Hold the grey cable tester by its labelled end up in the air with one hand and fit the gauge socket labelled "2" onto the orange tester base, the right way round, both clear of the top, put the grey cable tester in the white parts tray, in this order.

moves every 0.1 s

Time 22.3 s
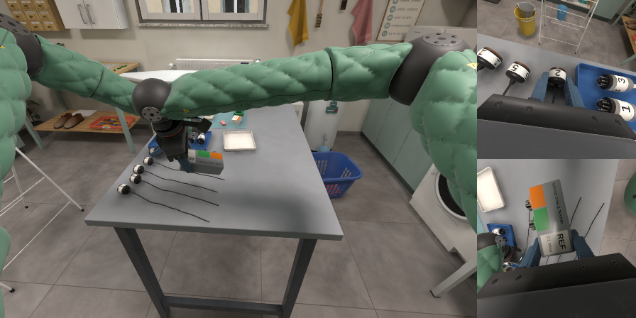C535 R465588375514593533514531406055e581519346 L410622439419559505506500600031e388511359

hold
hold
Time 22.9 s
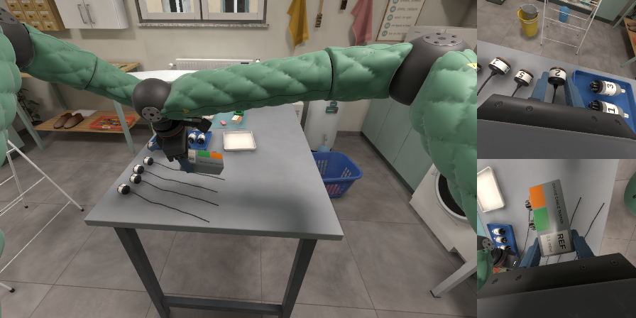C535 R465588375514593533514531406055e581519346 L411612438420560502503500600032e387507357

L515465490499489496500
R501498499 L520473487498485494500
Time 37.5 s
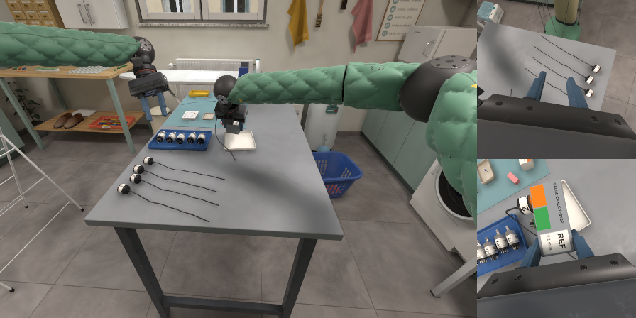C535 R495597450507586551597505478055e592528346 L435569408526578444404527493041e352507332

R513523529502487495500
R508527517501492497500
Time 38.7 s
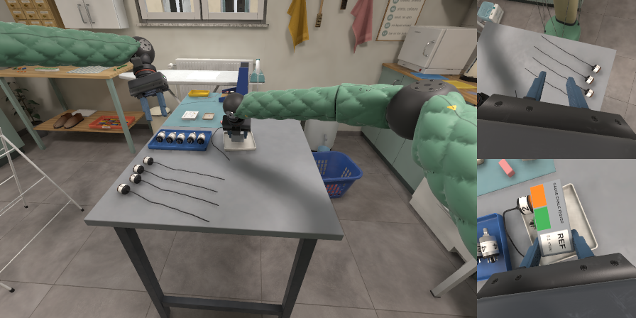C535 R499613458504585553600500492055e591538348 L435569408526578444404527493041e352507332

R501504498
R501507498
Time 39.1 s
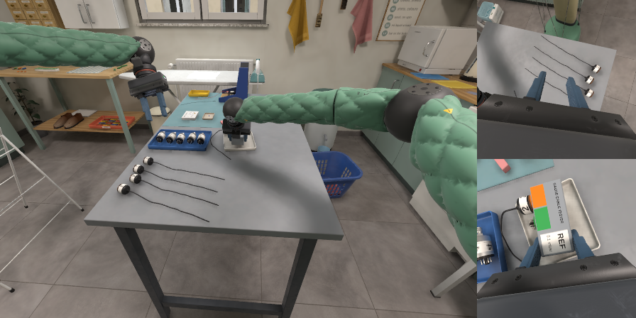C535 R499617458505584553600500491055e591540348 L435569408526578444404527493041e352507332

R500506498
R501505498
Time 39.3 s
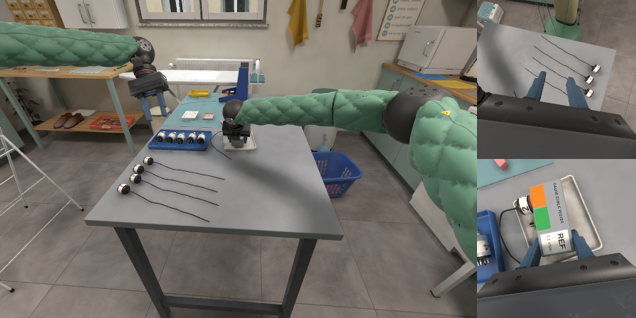C535 R499619458505584553600500491055e591541348 L435569408526578444404527493041e352507332

R501503498
R501502498500500501515
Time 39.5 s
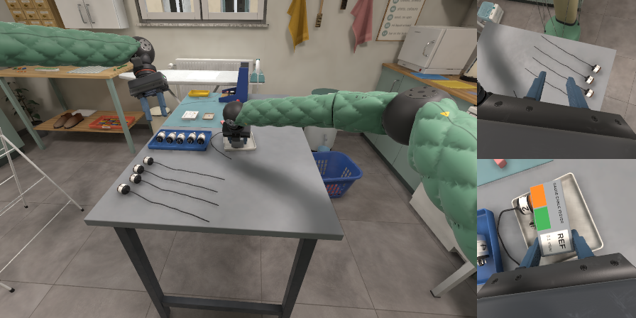C535 R499620458505584553600500491055e591541348 L435569408526578444404527493041e352507332

hold
hold
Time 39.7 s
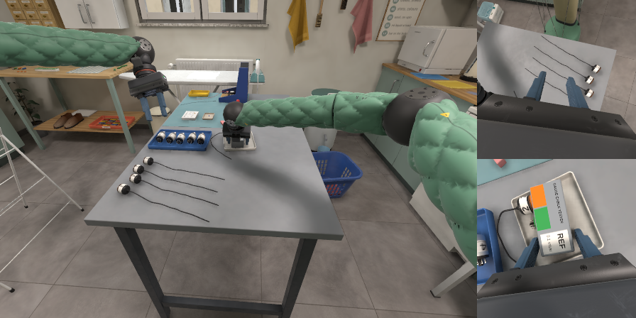C535 R499620458504584553600501491070e591542348 L435569408526578444404527493041e352507332

R500498499
hold
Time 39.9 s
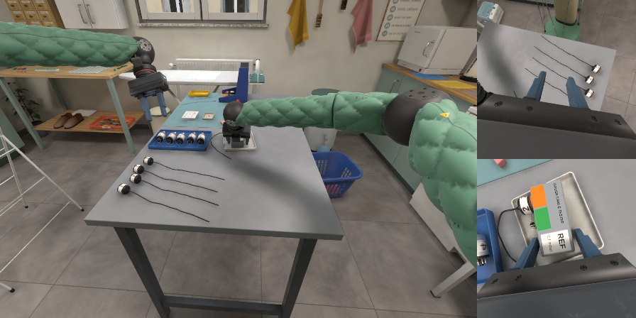C535 R499620458504584553600501491070e591542348 L435569408526578444404527493041e352507332

hold
hold
R501487498
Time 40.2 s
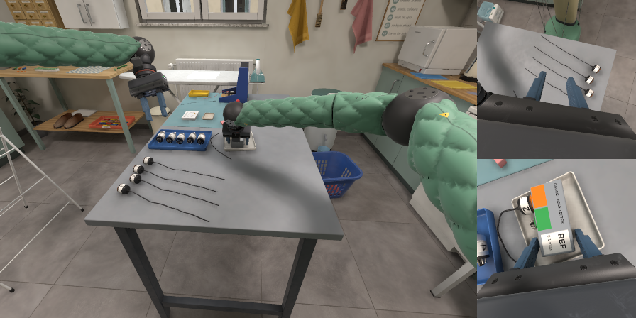C535 R499620458504584553600501491070e591542348 L435569408526578444404527493041e352507332

R501475498
R500465496
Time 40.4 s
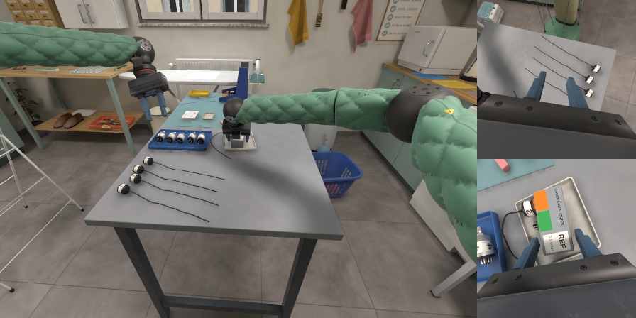C535 R499615458504584553600501491070e591539348 L435569408526578444404527493041e352507332

R499458494
R499455492
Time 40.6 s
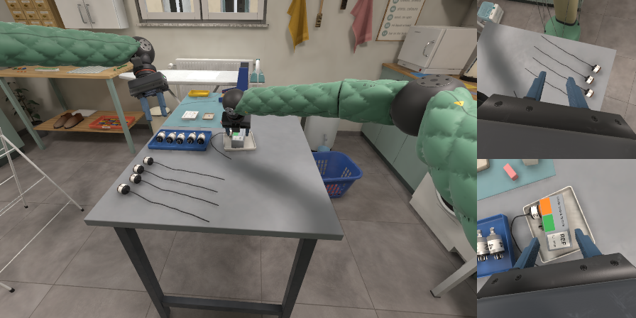C535 R499607457504584554600501491070e592534347 L435569408526578444404527493041e352507332

R498456490
R499463490
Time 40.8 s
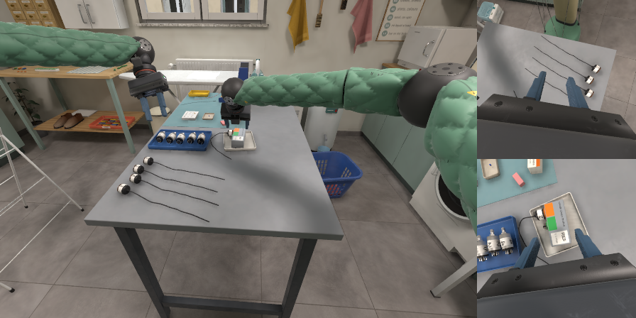C535 R498597455504584554600501491070e593529346 L435569408526578444404527493041e352507332

R500473492e494488499
R500486495e493497501
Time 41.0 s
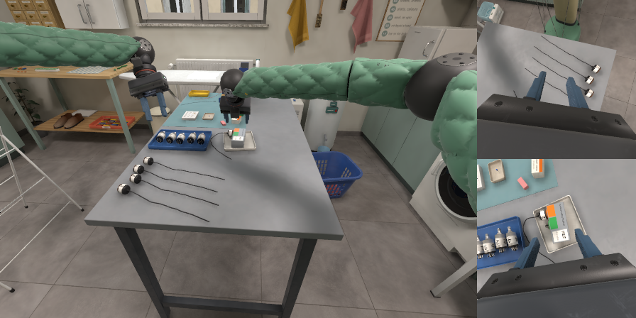C535 R498592453504584553600501491070e594525345 L435569408526578444404527493041e352507332

R500493498
hold
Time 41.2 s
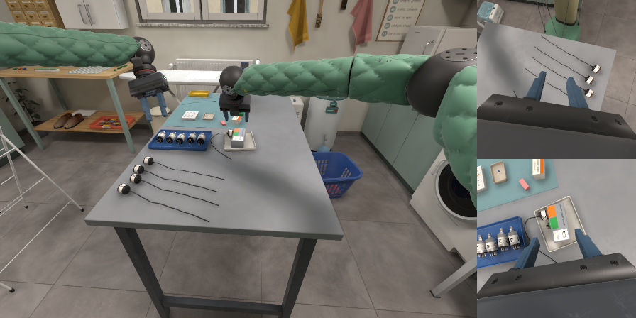C535 R497590453504584553600501491070e594524345 L435569408526578444404527493041e352507332

hold
hold
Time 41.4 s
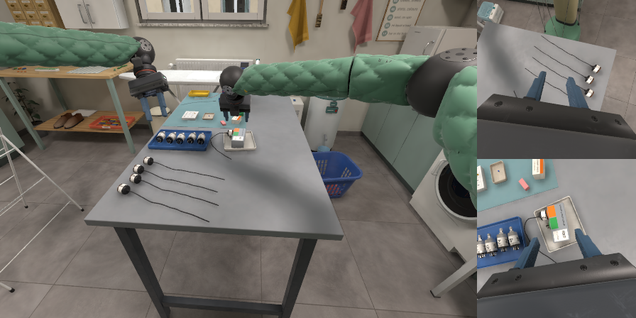C535 R498590453504584553600501491070e594524345 L435569408526578444404527493041e352507332

hold
hold
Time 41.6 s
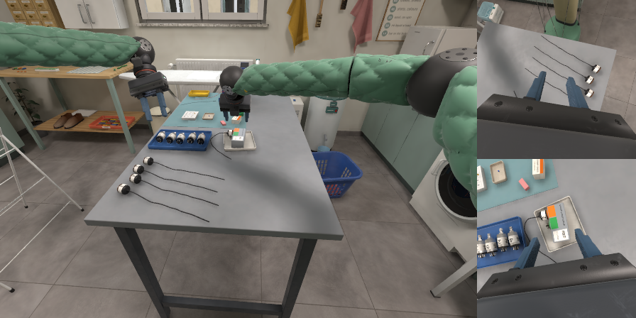C535 R498590453504584553600501491070e594524345 L435569408526578444404527493041e352507332

hold
hold
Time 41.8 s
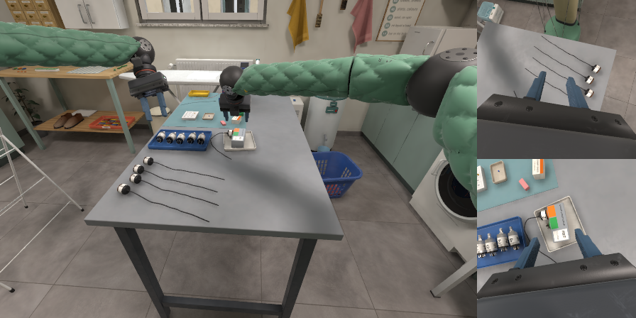C535 R498590453504584553600501491070e594524345 L435569408526578444404527493041e352507332

hold
hold
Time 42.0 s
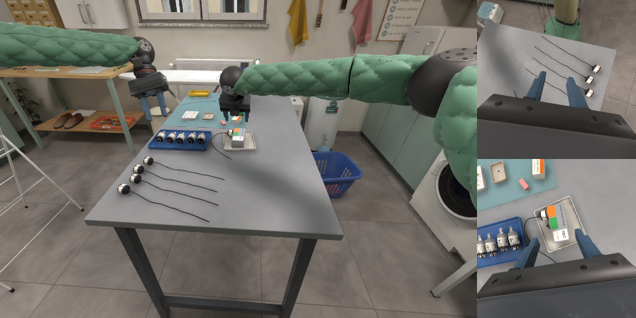C535 R498590453504584553600501491070e594524345 L435569408526578444404527493041e352507332

done
